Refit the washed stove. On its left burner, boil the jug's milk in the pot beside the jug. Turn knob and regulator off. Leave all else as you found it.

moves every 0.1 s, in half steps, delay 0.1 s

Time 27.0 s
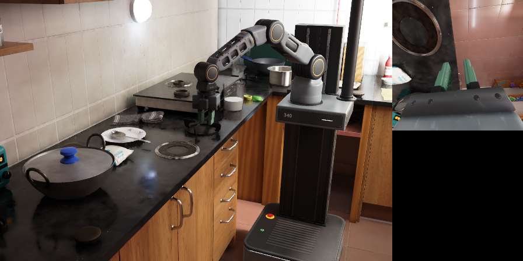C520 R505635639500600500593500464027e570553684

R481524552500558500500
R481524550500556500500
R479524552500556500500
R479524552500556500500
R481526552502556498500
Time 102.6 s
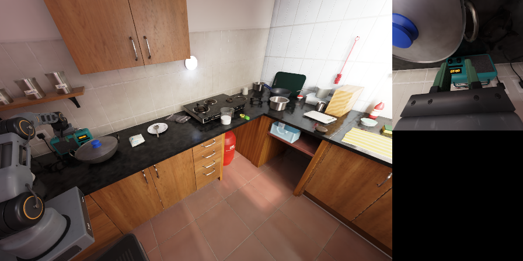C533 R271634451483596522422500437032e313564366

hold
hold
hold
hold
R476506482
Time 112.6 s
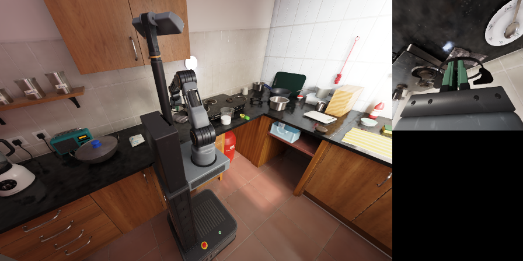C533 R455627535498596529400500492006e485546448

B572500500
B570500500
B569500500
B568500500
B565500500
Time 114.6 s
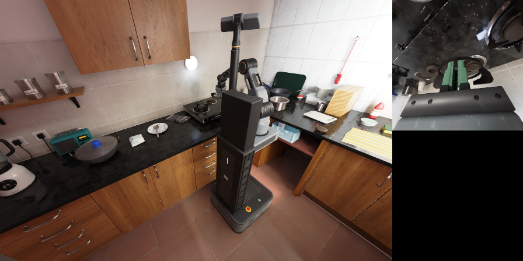C533 R556627596498596529400500491006e586546509

B512500500
B507500500
B503500500
B505500505
B514500515
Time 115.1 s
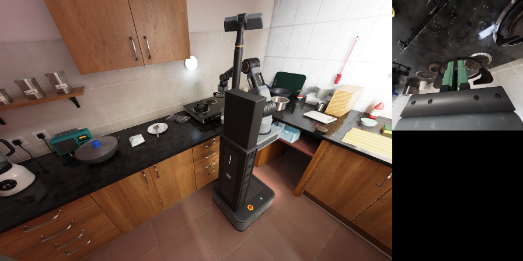C533 R560627599498596529400500491006e591546512

B526500527
R503498501 B537501539
R500498500 B545502550
B553503558
R500498500 B559503561
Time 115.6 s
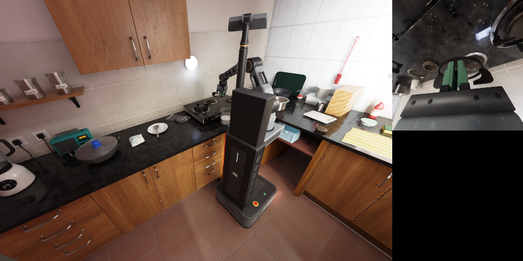C533 R557627603494596529402500480006e598546520

B563504564
R500498500 B565504568
B563504565
B561504562
B556503557
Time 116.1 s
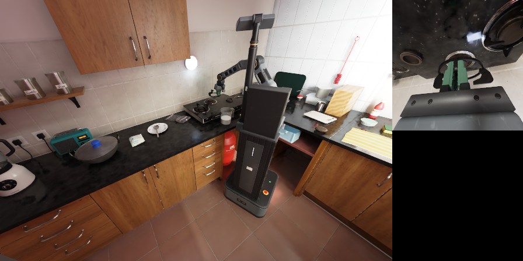C533 R550627610487596526410500456006e610546540

B548502548
B539502540
B529501530
R500498498 B518501518
R502498502 B507501506
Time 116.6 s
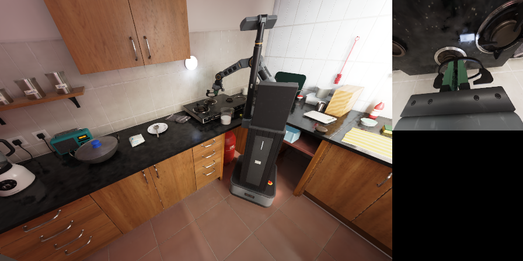C533 R545627614483596524419500441006e616546556

R502496500502500502500
hold
R502498500
hold
hold
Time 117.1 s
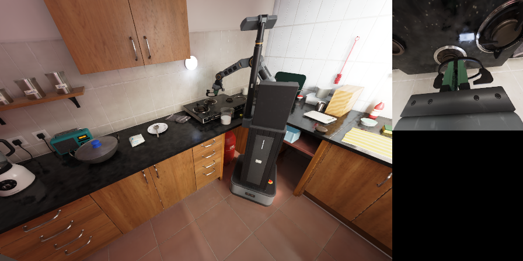C533 R545627615482595524420500440006e617545557

hold
R500502504
R498518528502504500500
R494536554500510500500
R490554577500512502500
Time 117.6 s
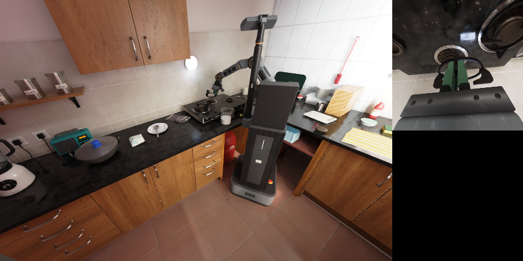C533 R544630619483596524419500442006e615547559

R489564585502514502500
R493560560
R498548528502504502500
R500524506
hold
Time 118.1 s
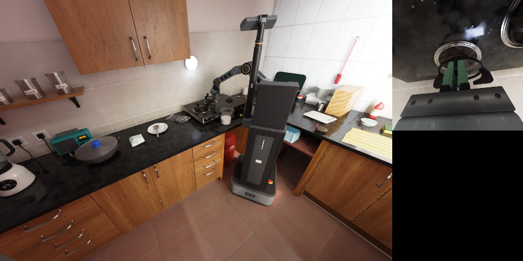C533 R543645634485596525414500449006e608560570

R500498500502500500500
hold
R502496500
hold
hold
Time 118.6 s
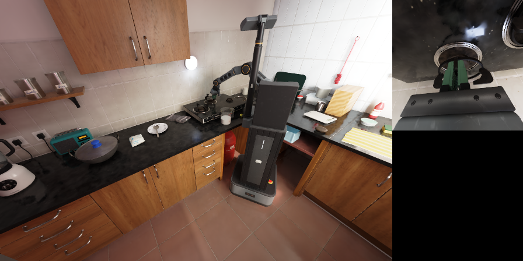C533 R543645634485595525414500449006e607560570

R500498500
R500502502
R501516510
R501532518
R501540514
R500538506
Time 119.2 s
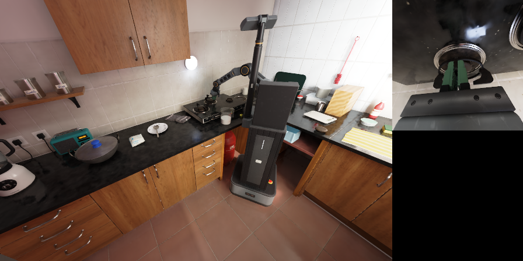C533 R543650637485596525414500449006e606563572

R500530500
R500520498
R500508498
hold
hold
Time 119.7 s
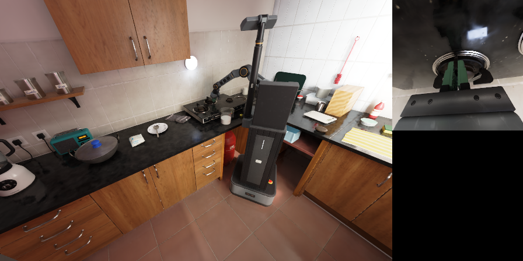C533 R543656637485595526414500449006e605566574

R500506498498500500526
hold
hold
hold
hold
hold
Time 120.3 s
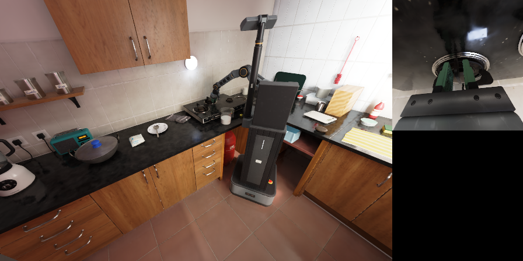C533 R543657637485596525414500449028e604567574

hold
hold
R502500502
hold
R500500500
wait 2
R510472507498508502495
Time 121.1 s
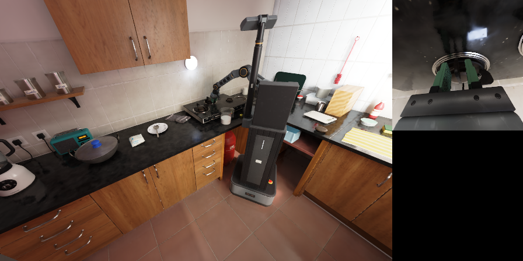C533 R543657637485596525414500449032e605567574

R523448518496520506500
R542454533491536513500
R557474547487548517500
R564490553484554519500
R564496553484554519500
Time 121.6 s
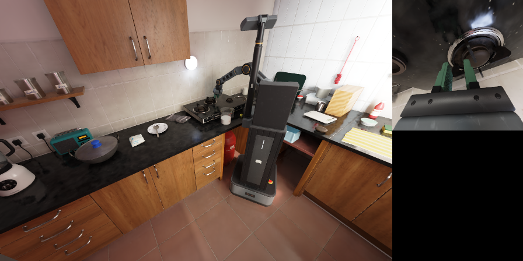C533 R553648645482596523403487477027e611562576

R562502551484554519500
R562504553486556519500
R560506551486554519500
R560506551484552519500
R562504553484554519500
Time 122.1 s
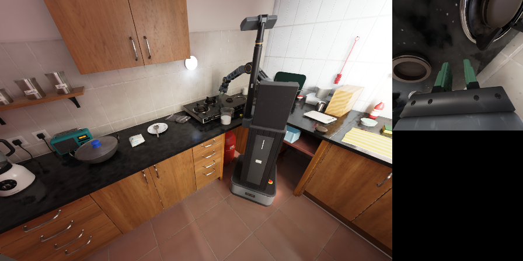C533 R570649659475595520410470531027e620562583

R564504553486554519500
R566504551486554519500
R566500553484554521500
R566496553484554521500
R568494551486554521500
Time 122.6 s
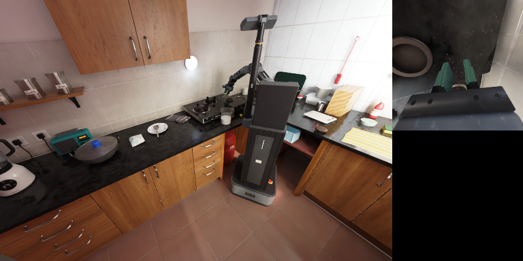C533 R586649672469593521441463572027e629565591

R567494547486554521500
R565498545486554521500
R559512543486552521500
R555522542486552523500
R553530542486552525500
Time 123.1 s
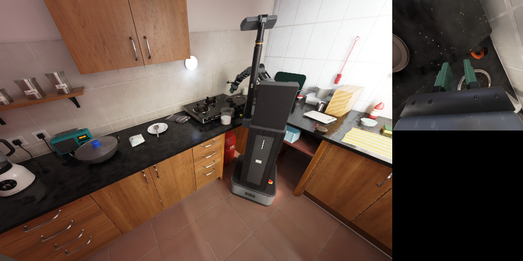C533 R605650686462588527498469595027e639569596

R549534542486552523500
R549540542486554525500
R547544542486554525500
R549548540488552525500
R543548537490546523500
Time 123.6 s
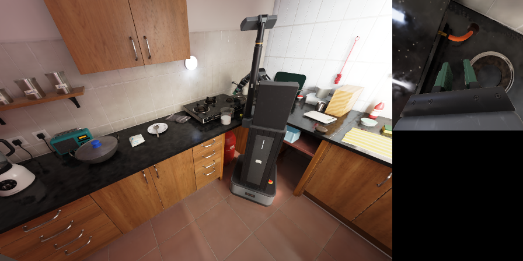C533 R619661698457583536550488586027e646580603

R534548529492536519500
R519542518495522512500
R509524509498510506500
hold
hold
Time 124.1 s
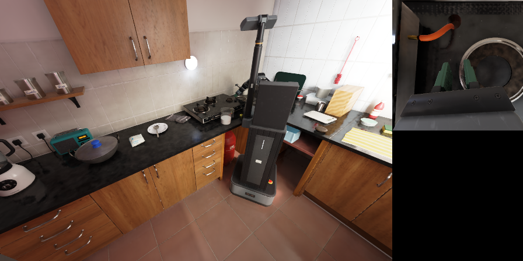C533 R625671703456579542570501572027e650592607

R498500498
hold
R500500500
hold
hold
R508520495
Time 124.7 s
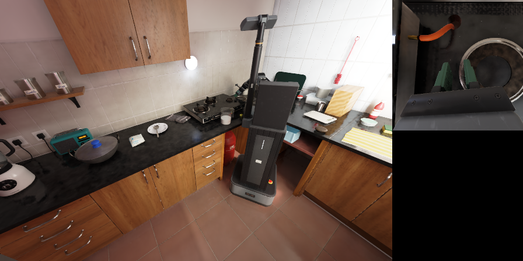C533 R625671703456579542570500572027e650592607

R515538489
R513544489500502500500
R507536492
R502528496
R502520500
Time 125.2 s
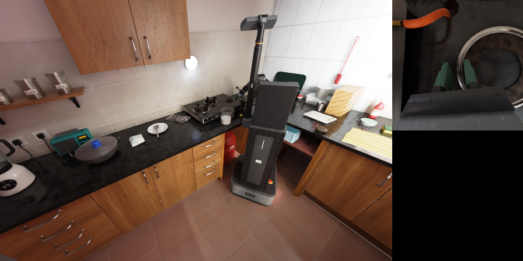C533 R628680701457579542570500571027e651595608

R500510500
hold
hold
R500500500500500500473
hold
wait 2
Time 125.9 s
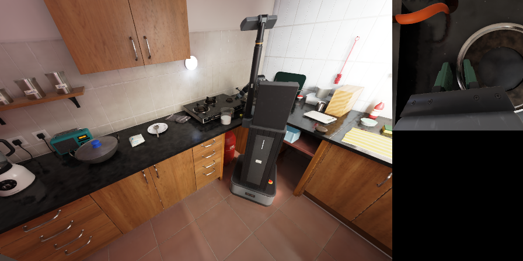C533 R628682701457579543570500571027e651597608

hold
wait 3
R502500500
hold
hold
hold
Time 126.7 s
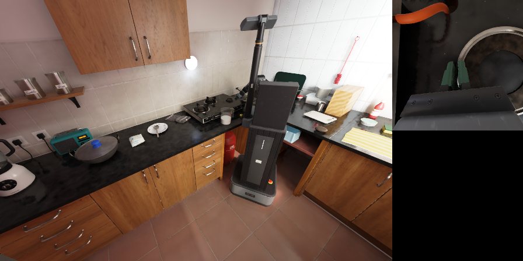C533 R628682701456579543570500571008e651597608

R500470500500498500500
R500438498500494500500
R499414486500478500500
R496414474500458498500
R493428467500444500500
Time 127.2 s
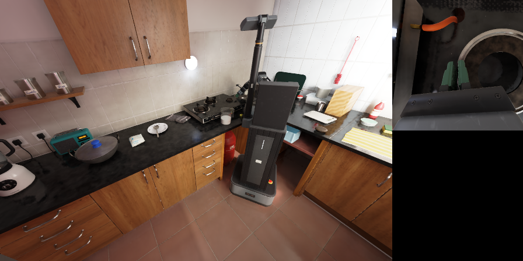C533 R628668699452579537561500579007e652589606

R493450463500440500500
R495462459500440500500
R495466456500442500500
R492468447502442500500
R487470437502440500500
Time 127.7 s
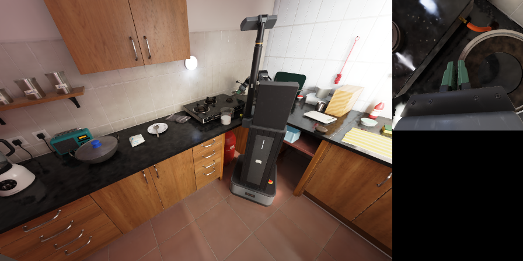C533 R626656688440580507511500599007e654586605

R480472418500440500500
R476474402500440500500
R472476392500440500500
R473478390500438500500
R474480394500438500500
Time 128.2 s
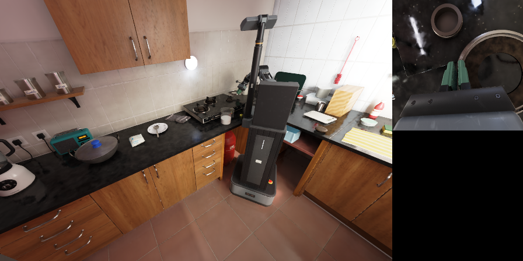C533 R621649666444580478462499593007e651574601

R474480400498440500500
R475484406498442500500
R480490416500446500500
R487506437500460500500
R491518459500474500500
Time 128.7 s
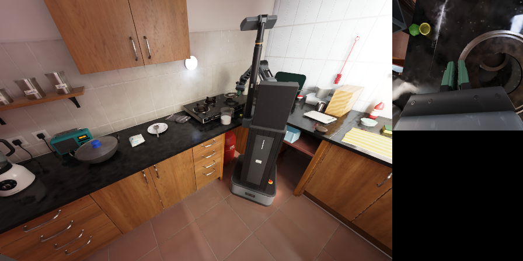C533 R614645639466580450417500556007e643562592

R495516482500486500500
hold
hold
hold
hold
R484512497
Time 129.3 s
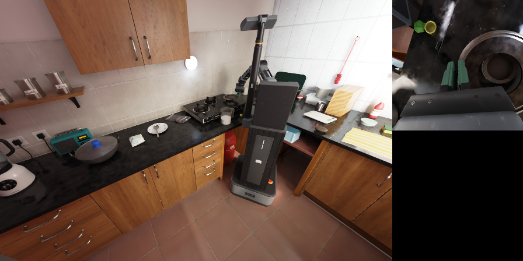C533 R613648635471580447413500549007e641561592

R470526496
R476534496
R490534499
R498530500
R498524500
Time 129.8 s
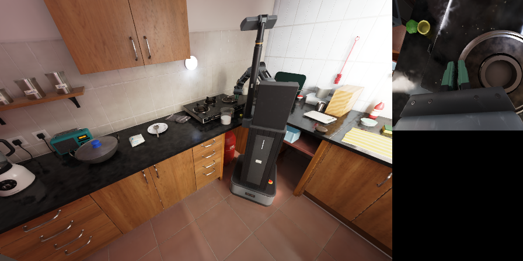C533 R609655634471580447413500549007e638565594

R500522500
R502518500
R502512500
hold
hold
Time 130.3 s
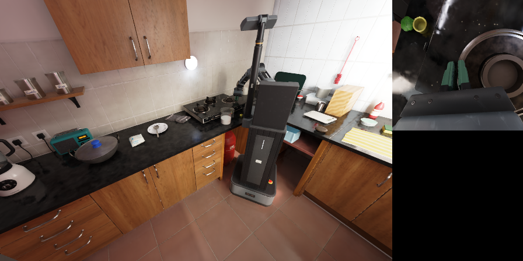C533 R608659634470580447413500549007e638568595

R500508500500500500522
hold
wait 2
R500504500
hold
hold
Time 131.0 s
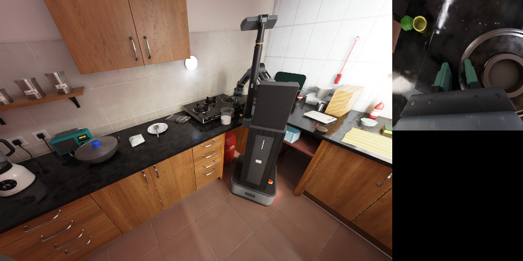C533 R609659634470580447413499549029e638568595

hold
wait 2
R511480489500506496540
R528458476501516490540
R562458457501530482540
R589478439502542476540
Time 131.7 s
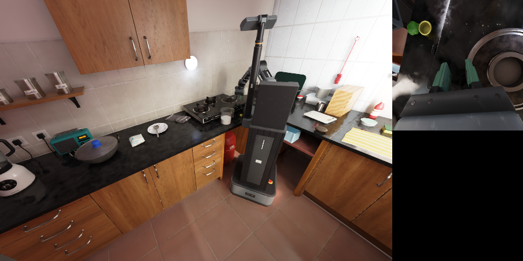C533 R613654631470582451417503556037e640562592

R600494430500546472540
R602500426500548470540
R602506426500548472535
R604510426498548474500
R602512426496546474500
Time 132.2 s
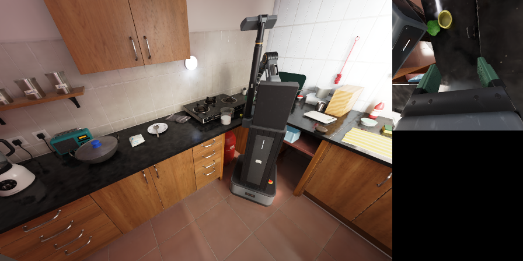C533 R640653611472589465453520586082e652545576

R600514428496546474500
R602514426498544474500
R602514426498542476500
R602514426496542478500
R602514428496540480500
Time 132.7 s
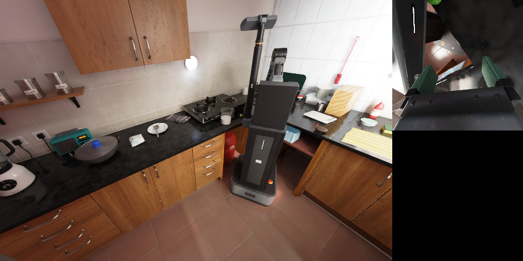C533 R665657592479594472494527596094e663538563

R604516428496536480500
R604516426495532482500
R600514426497528486500
R600514422497528486500
R597514419495530484500
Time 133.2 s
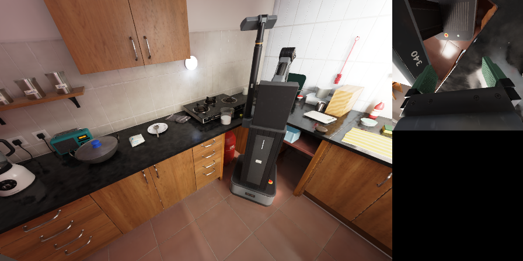C533 R695661570485596476533528590094e675537555

R595512415493536481500
R593508411494542479500
R592506407494544479500
R587506409494544479500
R588506407494546479500
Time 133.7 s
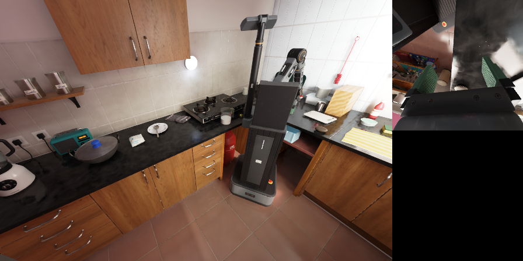C533 R720664546492597476568523570094e687539545

R590504405494548479500
R588504405492548479500
R586506406492548479500
R588508405493548481500
R586512406493546483500
